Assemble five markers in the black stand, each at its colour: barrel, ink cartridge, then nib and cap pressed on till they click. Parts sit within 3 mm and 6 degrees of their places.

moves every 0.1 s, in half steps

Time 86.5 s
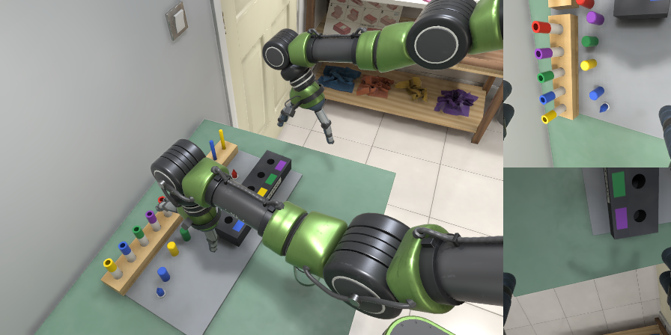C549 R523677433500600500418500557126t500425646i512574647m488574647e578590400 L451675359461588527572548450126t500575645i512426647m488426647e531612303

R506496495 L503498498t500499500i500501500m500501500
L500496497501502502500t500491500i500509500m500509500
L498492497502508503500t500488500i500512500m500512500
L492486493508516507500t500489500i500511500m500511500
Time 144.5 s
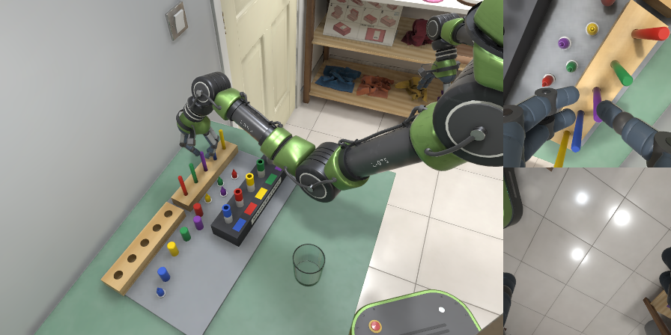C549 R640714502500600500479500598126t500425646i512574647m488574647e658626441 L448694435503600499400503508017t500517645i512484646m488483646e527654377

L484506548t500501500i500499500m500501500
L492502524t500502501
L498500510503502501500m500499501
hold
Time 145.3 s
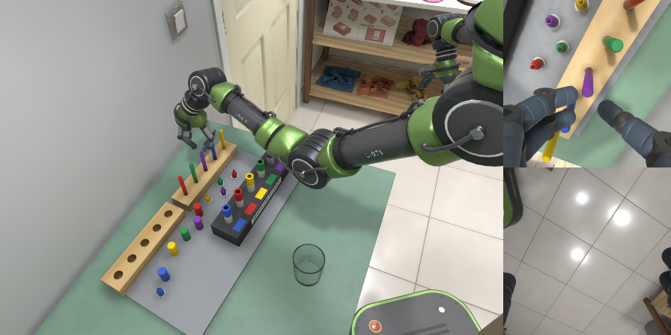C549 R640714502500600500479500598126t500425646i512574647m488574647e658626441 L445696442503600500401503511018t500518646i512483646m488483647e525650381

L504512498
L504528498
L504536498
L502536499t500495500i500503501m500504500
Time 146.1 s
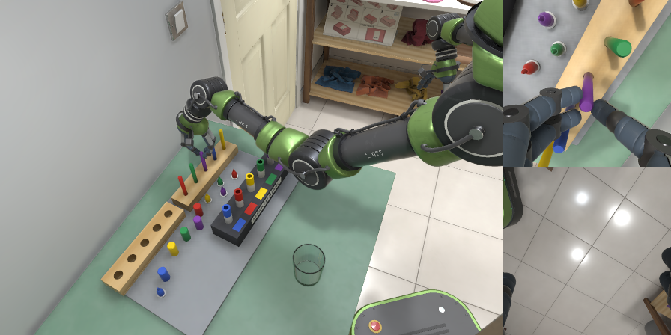C549 R640714502500600500479500598126t500425646i512574647m488574647e658626441 L445703442503600500401503511006t500512646i512488647m488489647e525650381

Lt500499500i500501500m500505500
L502494499m500505500
L502484499t500497499i500504499m500501500
L502468499t500493498i500507498m500502499
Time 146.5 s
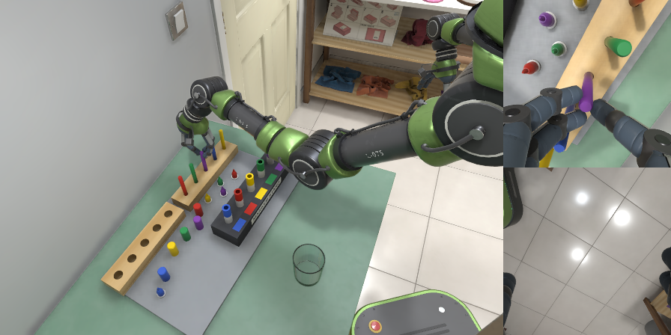C549 R640714502500600500479500598126t500425646i512574647m488574647e658626441 L445702442503600500401503511003t500511646i512488648m488493647e525650381

L504442498t500492497
L513418498i500507497
L536402500m500501499
L563396502497500499500t500495498
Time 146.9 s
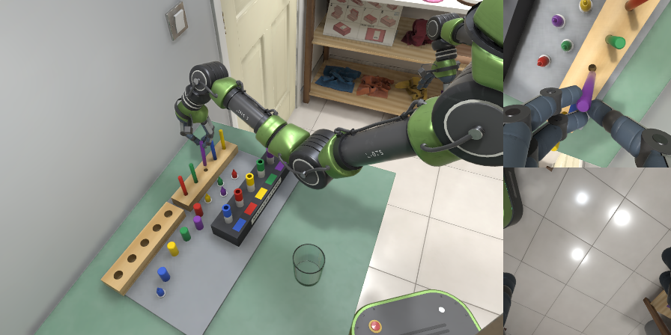C549 R640714502500600500479500598126t500425646i512574647m488574647e658626441 L448689442503600500401503510001t500509645i512487648m488494646e525650381

L593408503496500497500
L614420506496500497500
L628438506496500496500
L635450507
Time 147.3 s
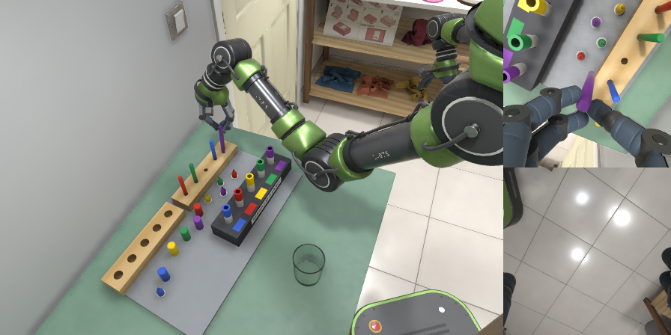C549 R640714502500600500479500598126t500425646i512574647m488574647e658626441 L466677443504600498401504511001t500509645i512487648m488495645e532654382

L639462505496500496500
L640472507
L632484506496500497500
L618492504496500497500
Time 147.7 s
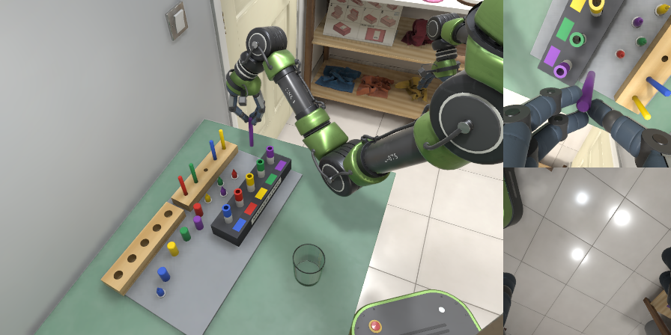C549 R640714502500600500479500598126t500425646i512574647m488574647e658626441 L487673444505600497401505510001t500509645i512487648m488495645e542659381

L591498504
L565502501
L538504501
L520502499499500498500
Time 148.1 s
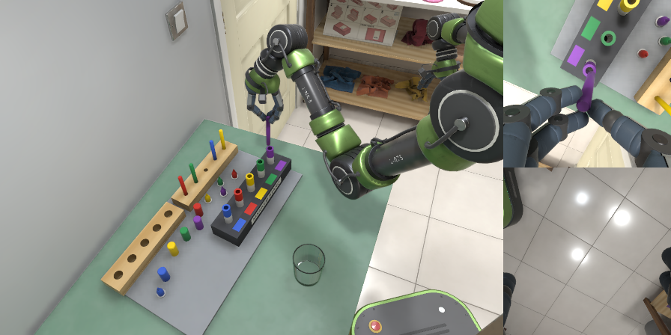C549 R641714502500600500479500598126t500425646i512574647m488574647e658626441 L497674445506600496401506510001t500509645i512487648m488495645e548661380

L508500498499500498500
hold
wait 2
L501500497
L498504496501500497500
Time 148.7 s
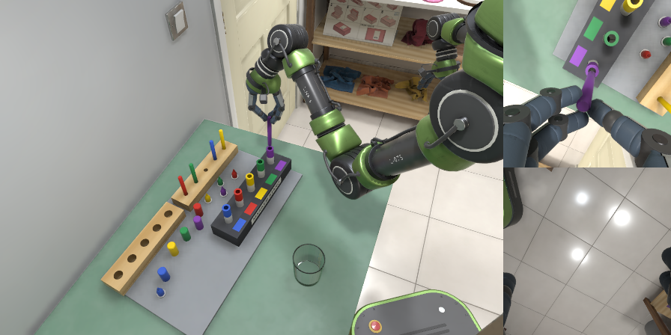C549 R641714502500600500479500598126t500425646i512574647m488574647e658626441 L498674445506600495401507510001t500509645i512487648m488495645e548661380

L497508495500500496500
L496512496500500496500
L498512496500500496500
L499514498
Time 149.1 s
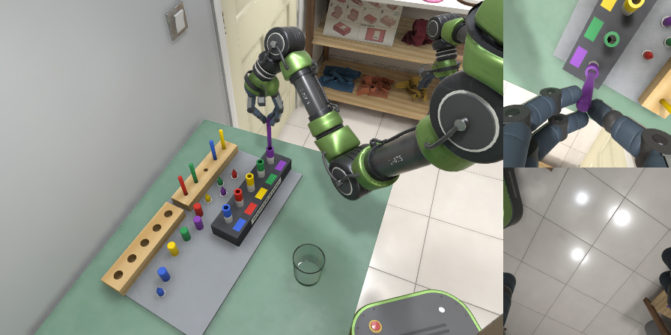C549 R641714502500600500479500598126t500425646i512574647m488574647e658626441 L497676445509599495401509510001t500509645i512487648m488495645e547661380

L501512497
L501512497
L501512497t500496499i500509497
L502512499
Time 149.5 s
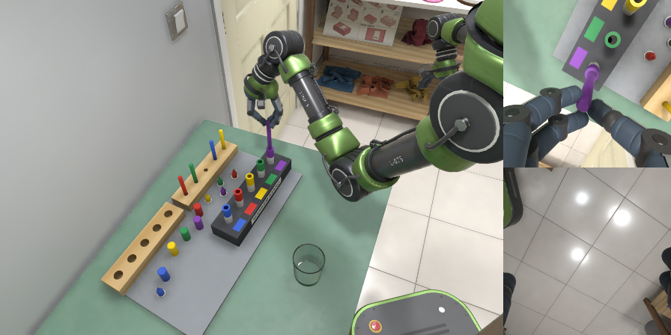C549 R641714502500600500479500598126t500425646i512574647m488574647e658626441 L497678445510599495401510510001t500509646i512487648m488495645e548662379

hold
L504504498
hold
hold
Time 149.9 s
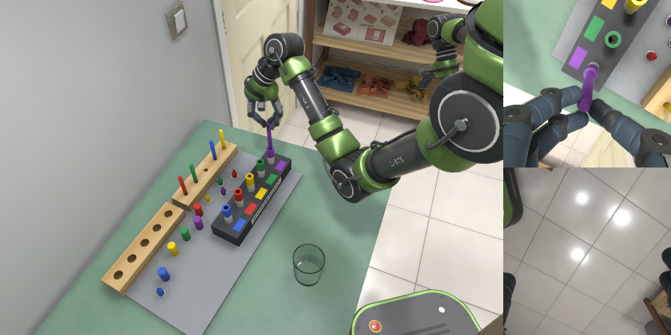C549 R641714502500600500479500598126t500425646i512574647m488574647e658626441 L497679445510599495401510510001t500509646i512487648m488495645e548662379

hold
L501518497
L501542497
L501566497
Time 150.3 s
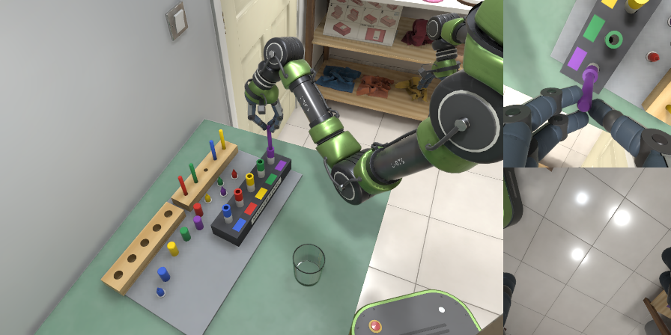C549 R641714502500600500479500598126t500425646i512574647m488574647e658626441 L497683445510599495401510510001t500509646i512487648m488495645e548662378

L501580497
L502582499
L503578496t500497499i500506498
L502560499t500499499i500502499
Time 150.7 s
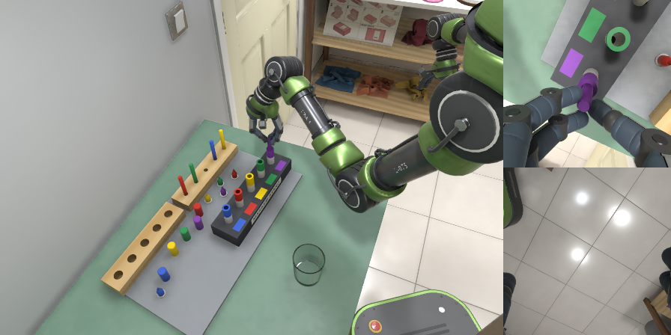C549 R641714502500600500479500598126t500425646i512574647m488574647e658626441 L497696445510599495401510510001t500509646i512487648m488495645e551665374

L501542497t500501500i500499500m500499500
L501522497t500502500i500498500m500497500
L501510497t500503500i500497500m500496500
Lt500505500i500496499m500495500
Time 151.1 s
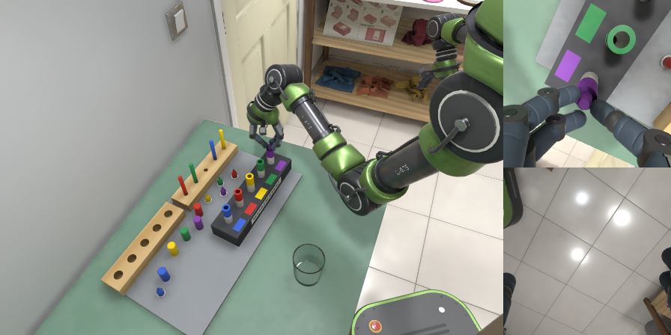C549 R641714502500600500479500598126t500425646i512574647m488574647e658626441 L497700444510599495401510510006t500512646i512485648m488492645e551665373

Lt500508500i500494499m500491501
Li500497499m500492501
Li500499499m500493501
hold
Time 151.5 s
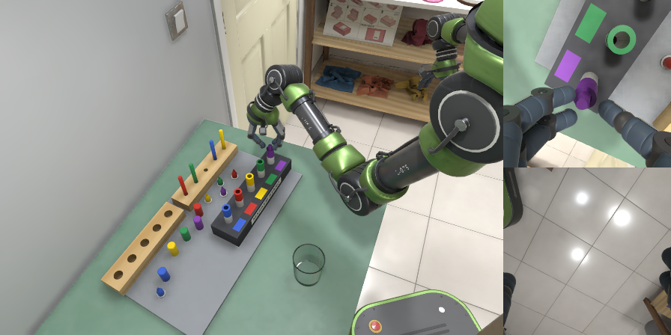C549 R641714502500600500479500598126t500425646i512574647m488574647e658626441 L497701444510599495401510510019t500519646i512481647m488484646e551665373

L502492499i500501500
L502480499t500500499
L489468496501500502500
L466460490
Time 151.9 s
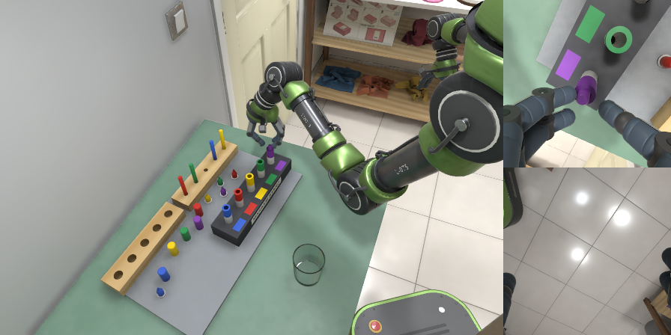C549 R641714502500600500479500598126t500425646i512574647m488574647e658626441 L496698444509599495401510510020t500519645i512482647m488482646e551665373

L435462481502500504500t500497499i500502499m500501499
L407468475502500504500t500495499i500504499m500503499
L387478469503500505500t500499500i500502500m500501500
L375484468t500498499i500503499m500502500
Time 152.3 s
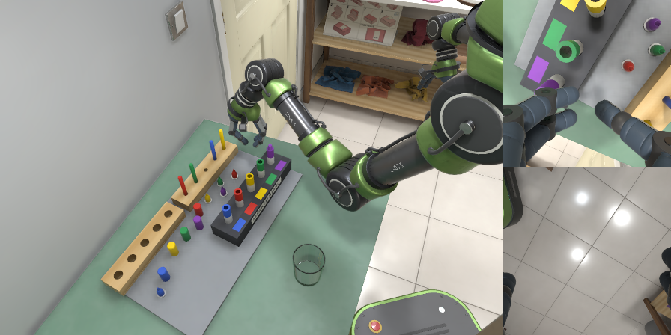C549 R641714502500600500479500598126t500425646i512574647m488574647e658626441 L481693441507600496401508511015t500516645i512484646m488484646e545663375

L371492466503500505500t500502501i500499501m500499501
L371496466
L374500466504500504500
L374504466i500499500
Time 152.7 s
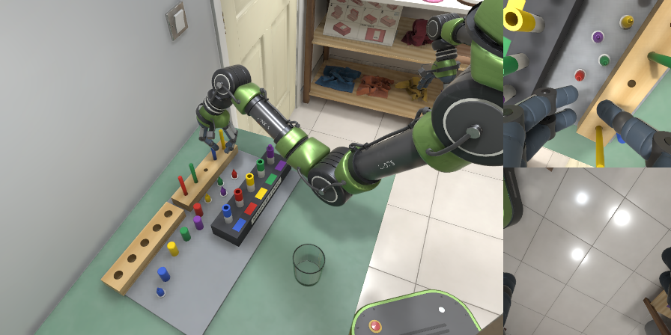C549 R640714502500600500479500598126t500425646i512574647m488574647e658626441 L460693436506600498401506511017t500517645i512483647m488483647e535659376

L381506467504500504500
L391508469503500505500
L412508475503500505500
L435508481
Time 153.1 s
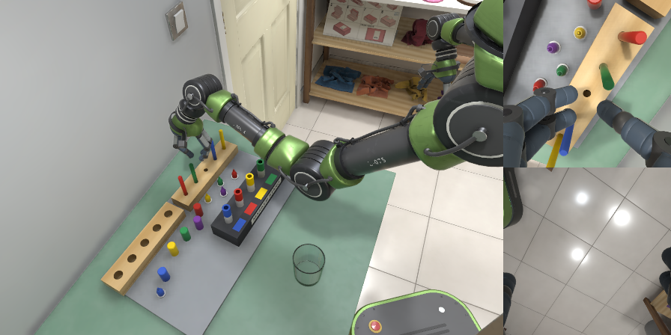C549 R640714502500600500479500598126t500425646i512574647m488574647e658626441 L443695432504600499401504511017t500518645i512483647m488483647e525653376

L460506486
hold
hold
hold
hold
